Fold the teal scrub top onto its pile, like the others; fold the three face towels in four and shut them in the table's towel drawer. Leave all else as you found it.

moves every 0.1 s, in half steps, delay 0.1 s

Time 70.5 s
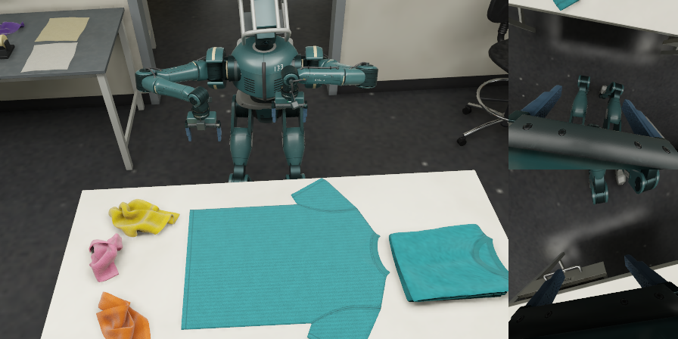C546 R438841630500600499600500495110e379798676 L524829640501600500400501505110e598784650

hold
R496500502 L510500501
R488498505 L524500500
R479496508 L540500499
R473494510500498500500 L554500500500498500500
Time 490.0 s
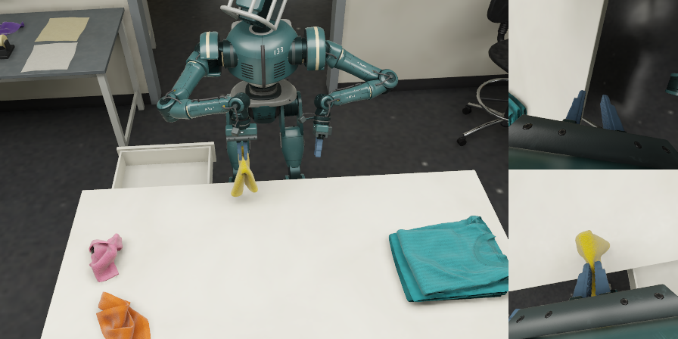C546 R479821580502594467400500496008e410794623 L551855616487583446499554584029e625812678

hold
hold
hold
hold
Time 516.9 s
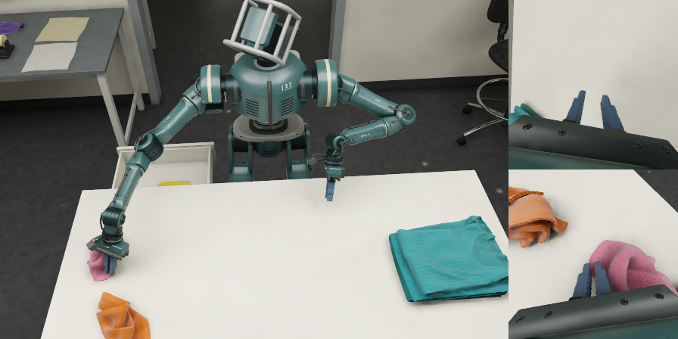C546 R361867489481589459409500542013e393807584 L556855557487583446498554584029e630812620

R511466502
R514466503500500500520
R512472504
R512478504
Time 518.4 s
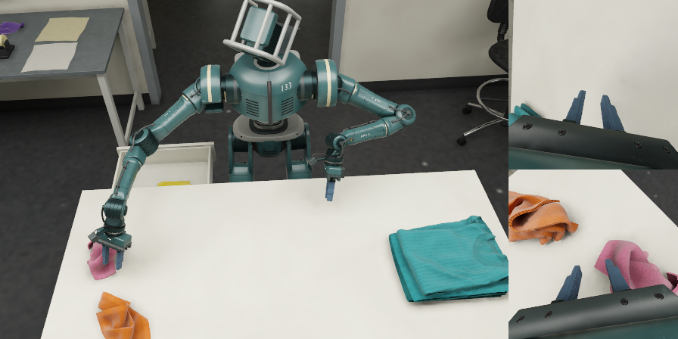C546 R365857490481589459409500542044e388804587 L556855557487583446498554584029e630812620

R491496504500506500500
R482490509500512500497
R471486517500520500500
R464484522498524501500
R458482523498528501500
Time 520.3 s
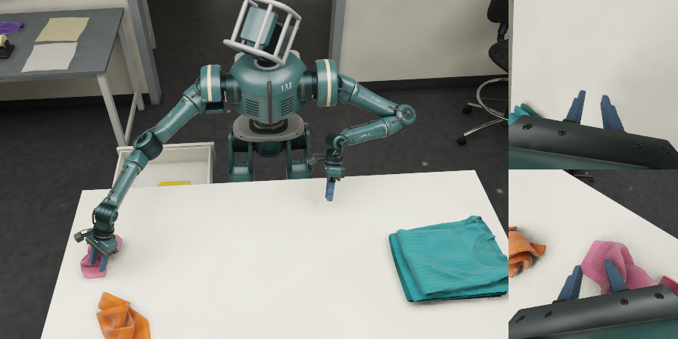C546 R351862493471589466424500565041e393804582 L556855557487583446498554584029e630812620

R498502501500500500460
hold
hold
hold
R502500499
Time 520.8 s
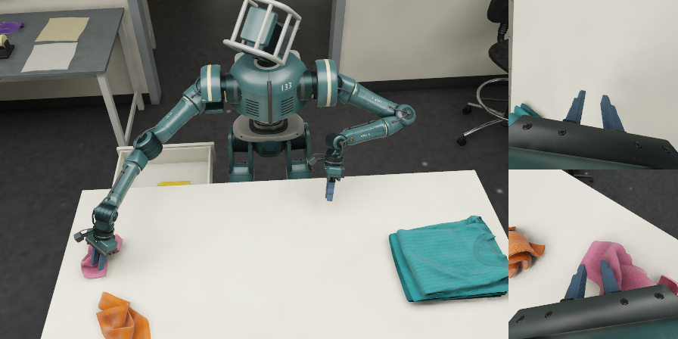C546 R350862493471589466424500565021e393804582 L556855557487583446498554584029e630812620

hold
hold
hold
hold
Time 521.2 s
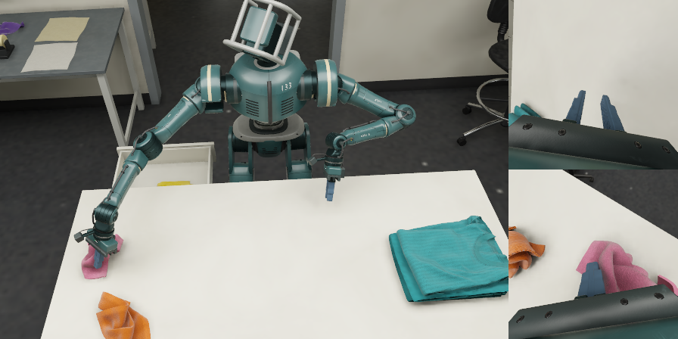C546 R351863493471589466424500565000e393804582 L556855557487583446498554584029e630812620

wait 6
R500494500
R503488501500502500510
R504482502500504500507
R507478503500504500510
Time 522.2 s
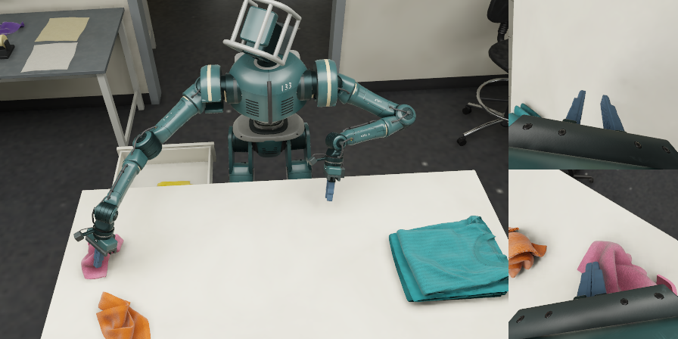C546 R351861493470589466425500566003e392804583 L556855557487583446498554584029e630812620

R507474503500504500500
R507470503501508502513
R502468506499512503500
R498468511498516501523
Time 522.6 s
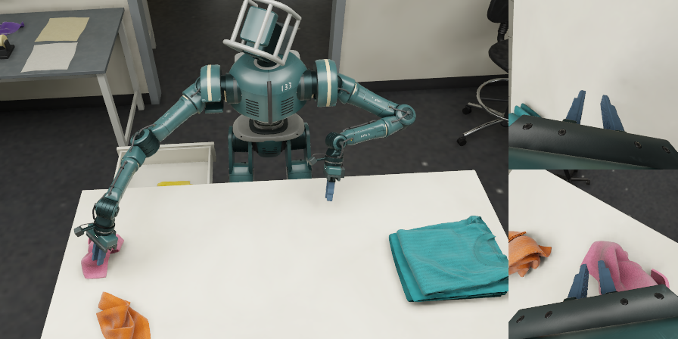C546 R352855494468589467428499569022e390802584 L556855557487583446498554584029e630812620

R488470518498522501500
R485474520498526501523
R485484517498524501500
R485494513501520502500
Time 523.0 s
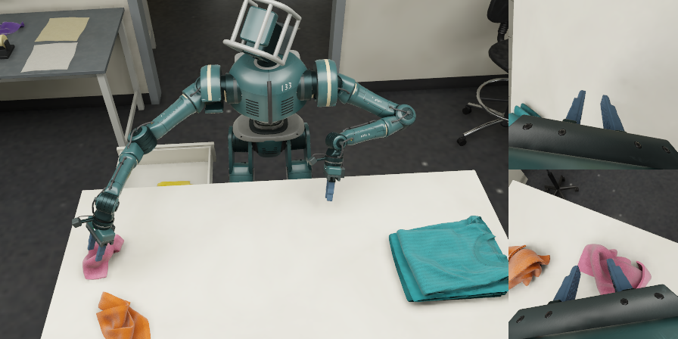C546 R350849497463588472440500580053e388800586 L556855557487583446498554584029e630812620

R488512503
R489528495500504500500
R491536494
R491536494
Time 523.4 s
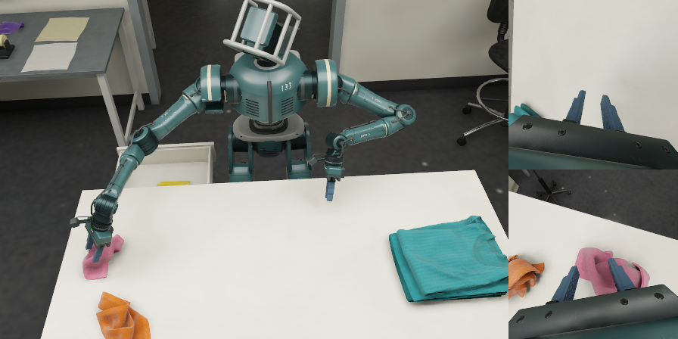C546 R347853498461588475446500584054e389801585 L556855557487583446498554584029e630812620

R489534495
R490532492
R490526492
R493522493
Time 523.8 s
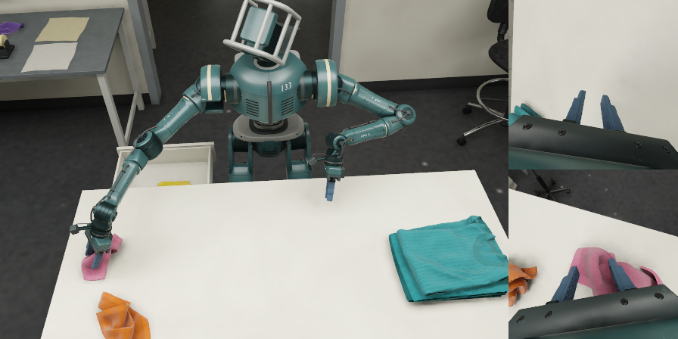C546 R345859496461588475446500584054e393802581 L556855557487583446498555584029e630812620

R495520496
R496516498
hold
hold
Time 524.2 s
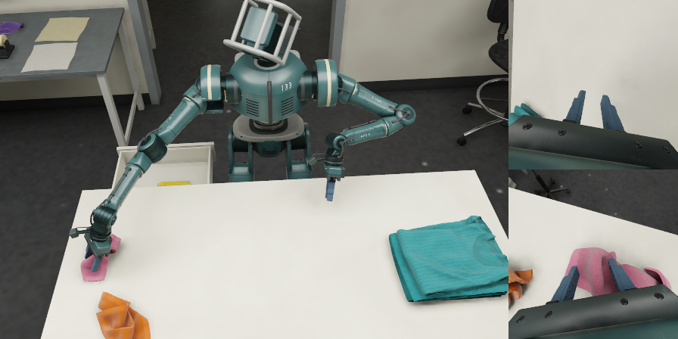C546 R344863496460588475446500584054e397802577 L556855557487583446498555584029e630812620

R498506501
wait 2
R500506500502498506500
R499510498503498512500
R497512499506498516500
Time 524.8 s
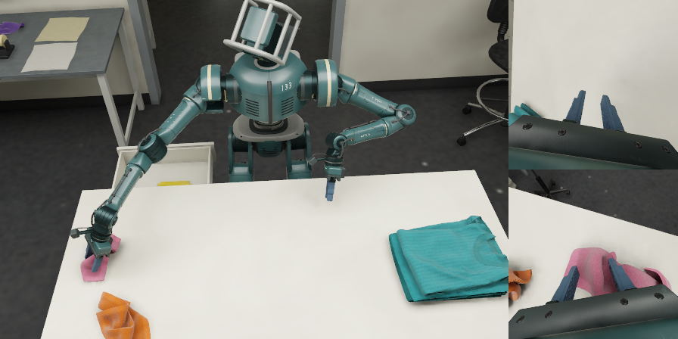C546 R344863496458587475445497583054e398803577 L556855557487583446498555584029e630812620

R500512500507500517500
R500512500507500517500
R500512500506500516500
hold
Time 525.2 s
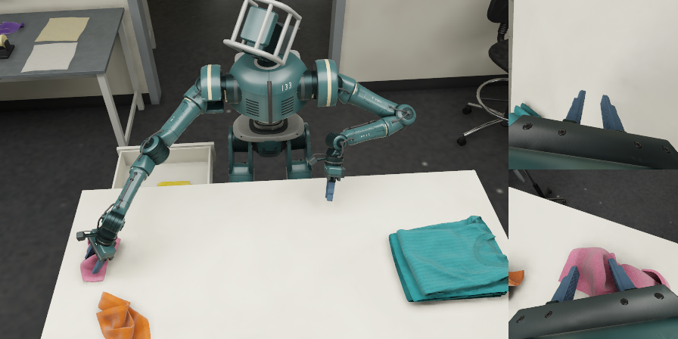C546 R344864495447582479446486583054e399804576 L556855557487583446498555584029e630812620

hold
hold
hold
R497508507502500499491
R495508511502500499482
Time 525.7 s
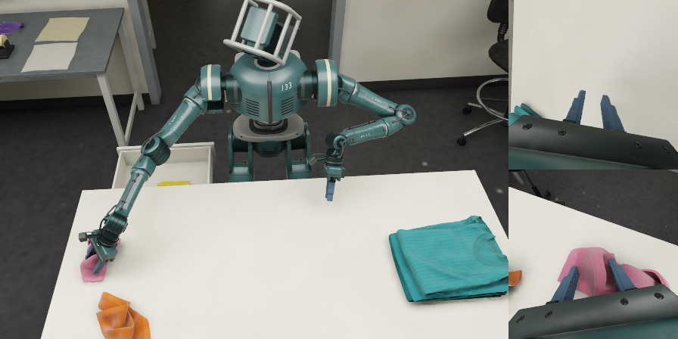C546 R344864495445581480446484583053e400805575 L556855557487583446498555584029e630812620

R493508512
R496508508498498497490
R494508509499500498490
R496508508499500498490
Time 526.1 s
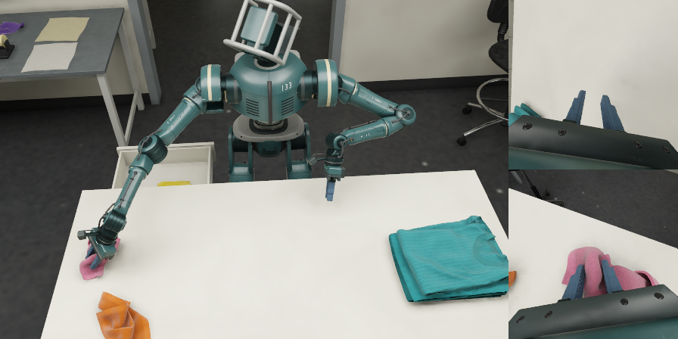C546 R343864498445581480446484582027e397805578 L556855557487583446498555584029e630812620

R495510511501500497490
R495510511501500497490
R492510513502500499491
R490510514502500499492
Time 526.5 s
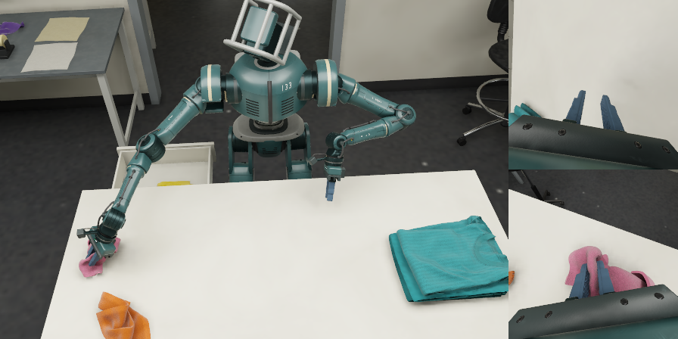C546 R342864499446581479445484582013e395805580 L556855557487583446498555584029e630812620

R492510513502502499493
R496510508502502499494
R499510506500502500495
R498510504499500498495
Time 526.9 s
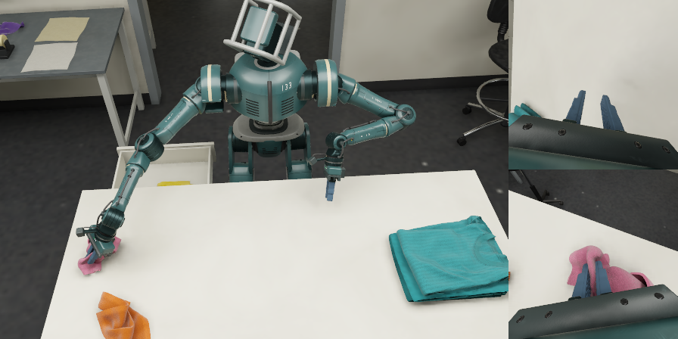C546 R341864500445581480446484582010e393806582 L556855557487583446498555584029e630812620

hold
hold
R498510504502502499500
hold
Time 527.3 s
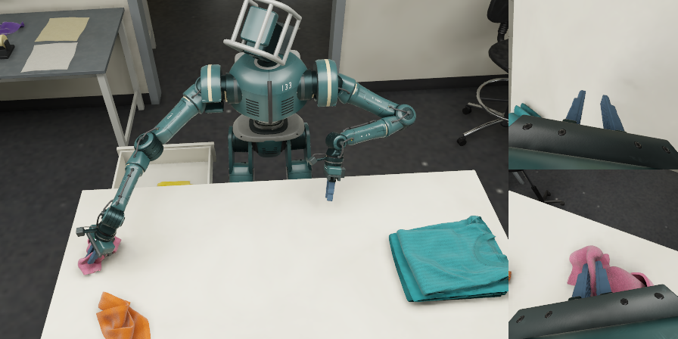C546 R341864500446581479445485582010e393806583 L556855557487583446498555584029e630812620

hold
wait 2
R502502506501500497500
R504494507499500496500
R507488507498498494500
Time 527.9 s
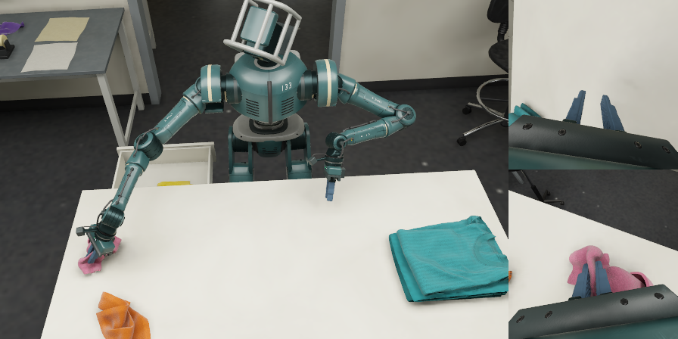C546 R342863501446582479445485582009e392805583 L556855557487583446498554584029e630812620

R509482506498498494500
R512474507497498495500e475484519
R513470506496496493500
R515466504494496492500
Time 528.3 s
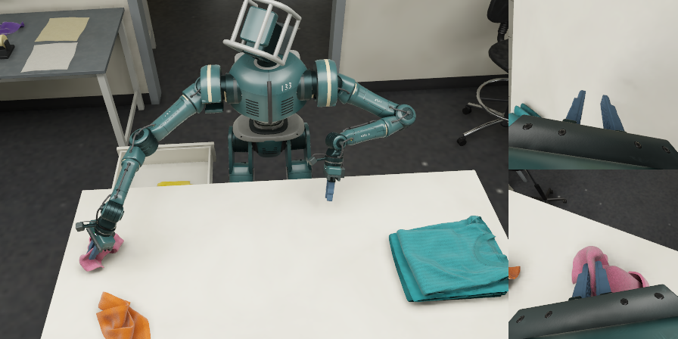C546 R344859502449583477443488582009e388804587 L556855557487583446498554584029e630812620

R518464505494496492500
R518460505494496492500
R518458505496496491500
R519454507495494489500
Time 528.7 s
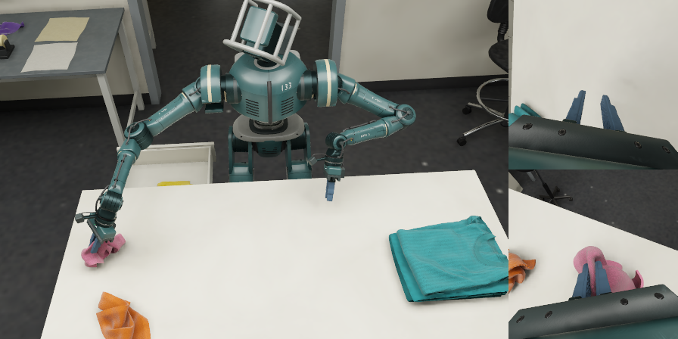C546 R347851503455585472440495580009e383801592 L556855557487583446498554584029e630812620

R522450507493494490500
R523448509492494488500
R526446507492494488500
R533446509497494488500
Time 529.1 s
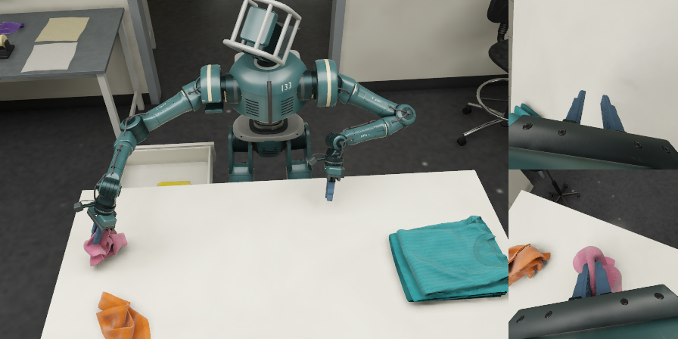C546 R352840505463587467437502578009e379797598 L556855557487583446498554584029e630812620

R541450511499496488500
R547452512499498488500
R549452513499498488500
R551452514501498487500
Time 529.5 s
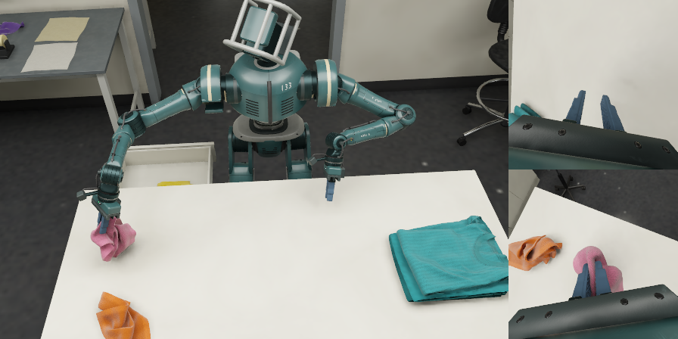C546 R360829507470589465436508576009e377794601 L556855557487583446498554584029e630812620

R551452514501498487500
R552452513501498487500
R552452513501498487500
R552452513500498486500
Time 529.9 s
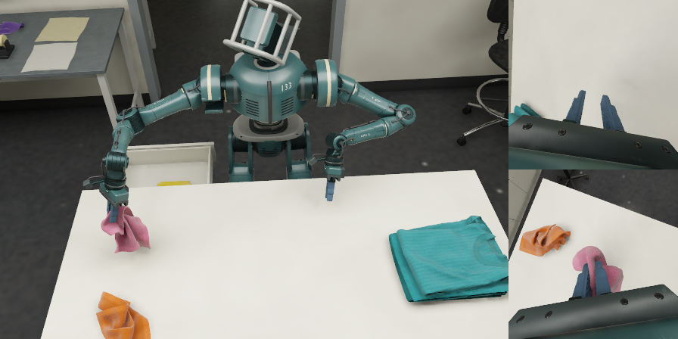C546 R371819511478591466435513575009e376791601 L556855557487583446498554584029e630812620

R551452511498496487500
R549452513499498488500
R551452514501498487500
R552450513501498487500
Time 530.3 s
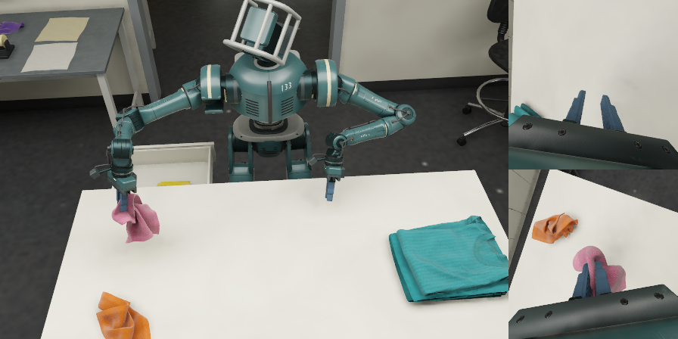C546 R382809514486593466436518574009e376789600 L556855557487583446498554584029e630812620

R551450514501498487500
R552452513501498487500
R551452511501498487500
R551452511499498488500e508484483
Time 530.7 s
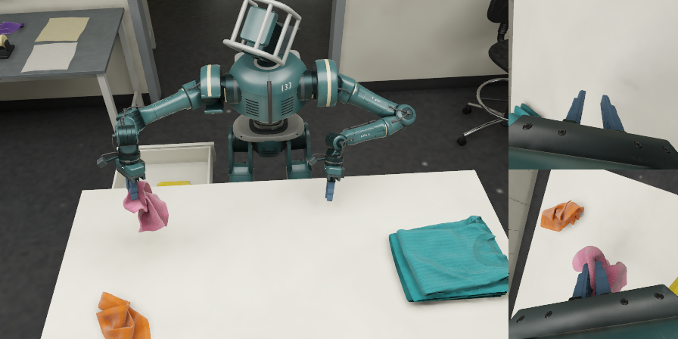C546 R393798517495594467436523574009e378787597 L556855557487583446498554584029e630812620

R549454513499498488500e506478487
R530472509500498493500e503484493
Re500494500
hold
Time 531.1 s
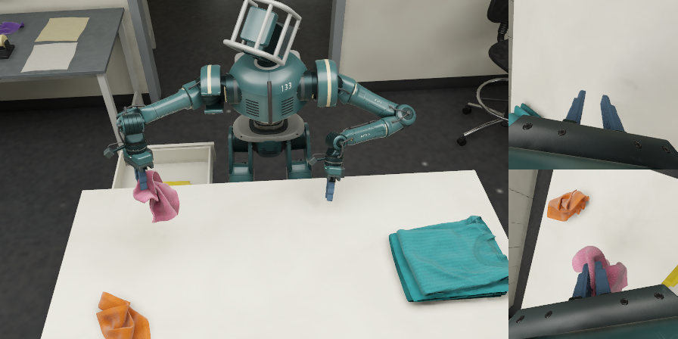C546 R401791519500594467437526573009e379784594 L556855557487583446498555584029e630812620

R500500500499500498500
hold
hold
hold
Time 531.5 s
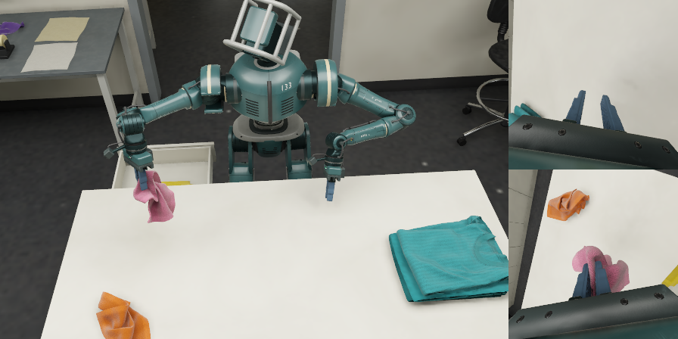C546 R401791519501594467437526573009e379784594 L556855557487583446498554584029e630812620

R527494501499500496500e501490497
R557486505502498492500e504478492 Le499500498
R572482507502498492500e508474487
R571482505502498489500e509476484 Le501494502
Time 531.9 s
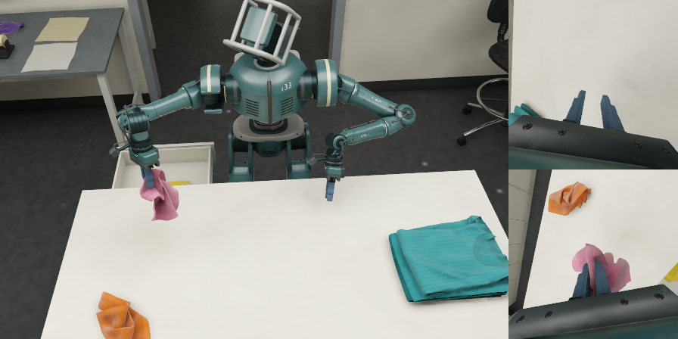C546 R408789520504595468437527573009e380782594 L556855557487583446498554584029e630812620

R571482505502498489500e512478482
R569484506502498489500e514482481
R570482508502498492500e515480480
R569482506502498492500e517480479
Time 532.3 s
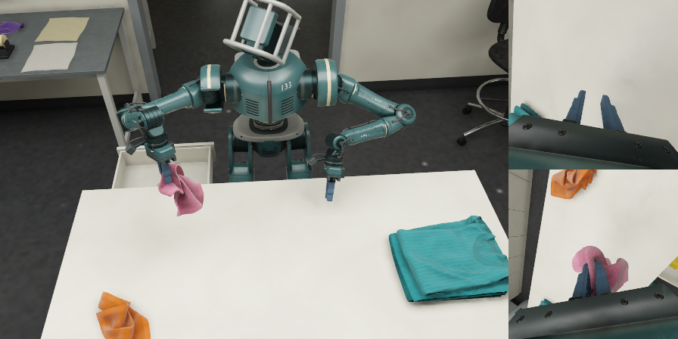C546 R423786521510595470438530573009e382777590 L556855557487583446498554584029e630812620

R571480505502498489500e521482474
R569482506502498489500e520480477
R569482506502498489500e520476479
R569482506502500492500e522480478
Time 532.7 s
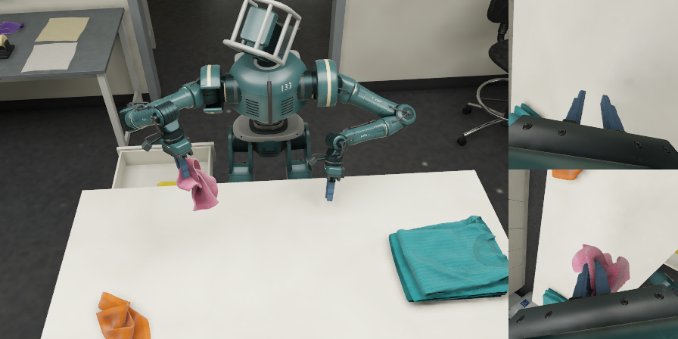C546 R437782523516595473439532573009e386773585 L556855557487583446498554584029e630812620

R569482506502500492500e527486472
R569484506502498489500e527486475
R569482506502498489500e530488473
R569482506501498490500e533490471
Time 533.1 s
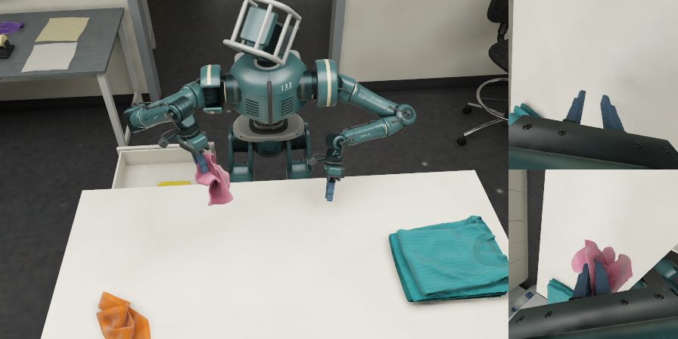C546 R452778524523594475440534573009e392769580 L556855557487583446498554584029e630812620

R567484506502498492500e533490473
R561486505502498492500e530488477
R558484504502500492500
R557484505502500492500
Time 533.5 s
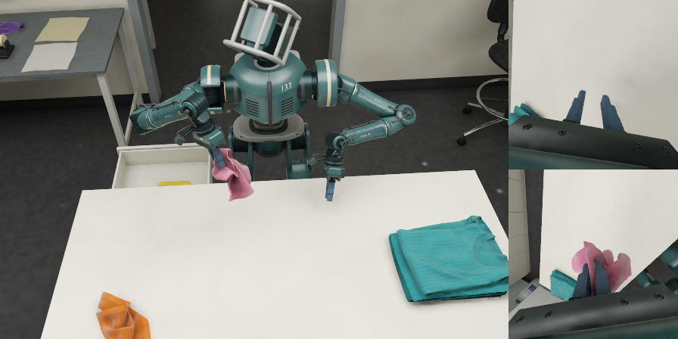C546 R466775526528593477441535573009e398767574 L556855557487583446498554584029e630812620

R552486506502500492500
R548486504500498493500
R544488504500498493500
R541488504500500493500
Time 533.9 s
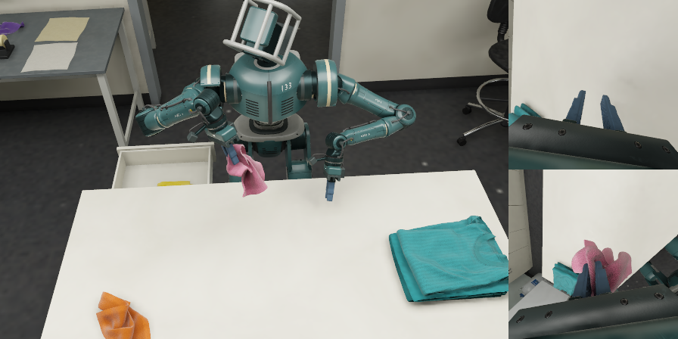C546 R476772527532592478442537573009e405765570 L556855557487583446498554584029e630812620

R538490503501500494500
R536490503501500494500
R533492502
R528492503499500496500
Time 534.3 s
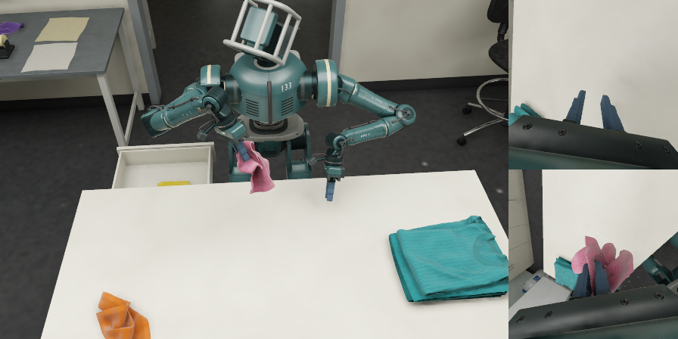C546 R484770528535591480444538573009e410764567 L556855557487583446498554584029e630812620

R526494502499500496500
R520494501
R513496501501500497500
hold
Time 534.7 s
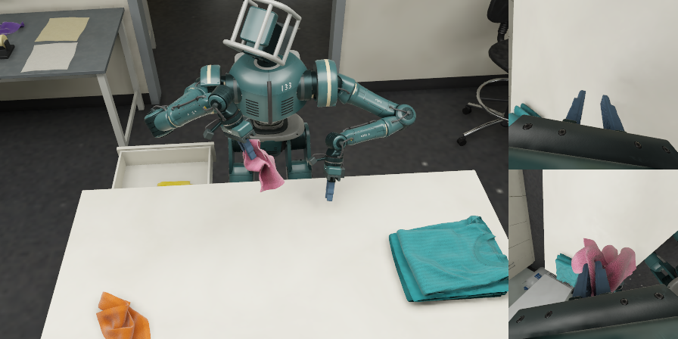C546 R489769528537591480444539573009e413763566 L556855557487583446498554584029e630812620

hold
hold
hold
hold
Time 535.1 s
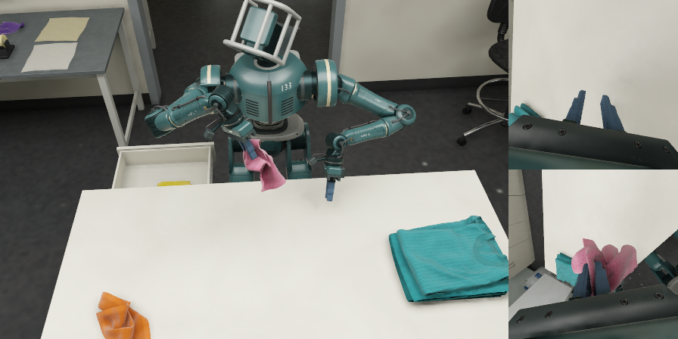C546 R489769528538591481444539573009e413763566 L556855557487583446498554584029e630812620

hold
hold
hold
hold
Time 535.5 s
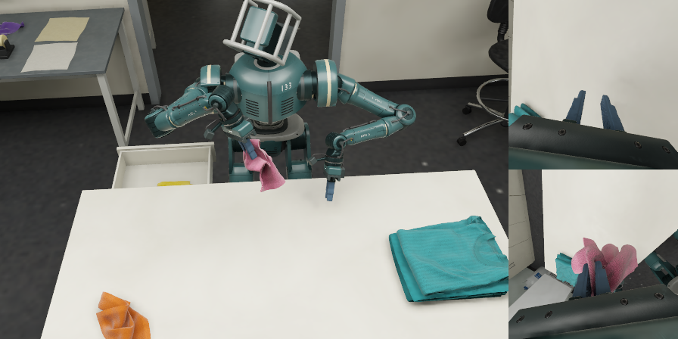C546 R489769528538591481444539573009e413763566 L556855557487583446498554584029e630812620

hold
hold
hold
hold
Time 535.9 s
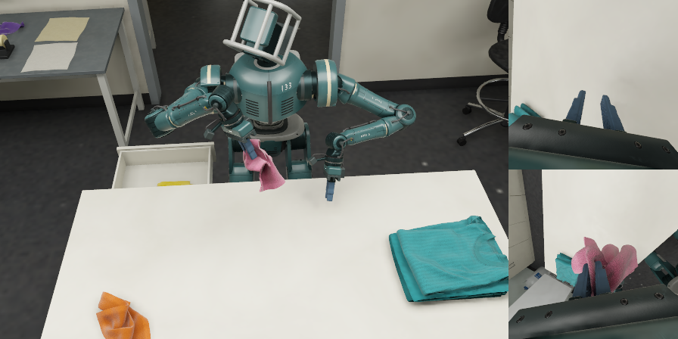C546 R489769528538591481444539573009e413763566 L556855557487583446498554584029e630812620

E502498
E519491
E548479
E581465
E605455
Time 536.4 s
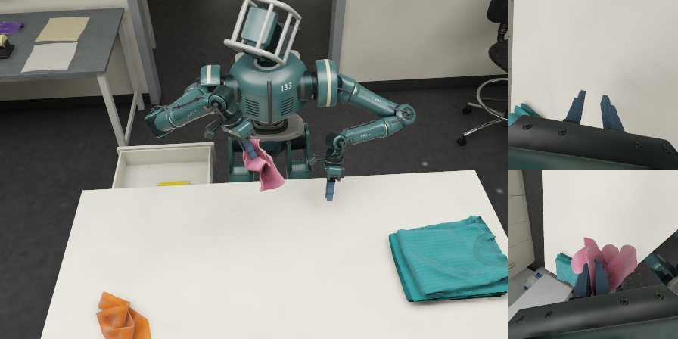C546 R489769528538591481444539573009e413763566 L556855557487583446498554584029e630812620

E610453
E595460
E563473
hold
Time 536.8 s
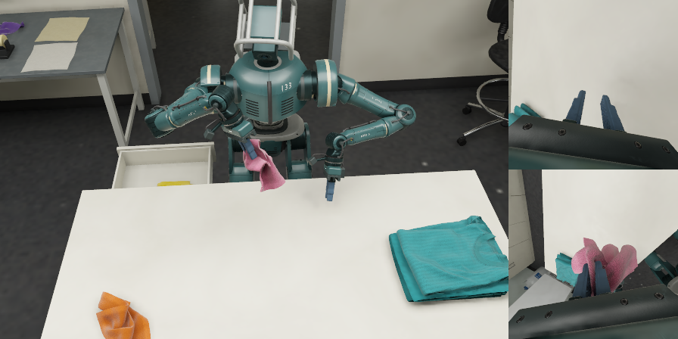C546 R489769528538591481444539573009e413763566 L556855557487583446498554584029e630812620

hold
hold
hold
hold
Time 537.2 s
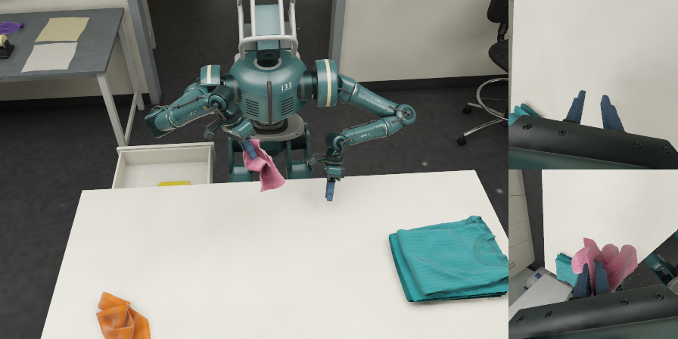C546 R489769528537591481444539573009e413763566 L556855557487583446498554584029e630812620

hold
R500500498 L498496496500498504504
R500498498 L496492492500496506500
R500498496 L496490490502494508500
L494490490502494510500
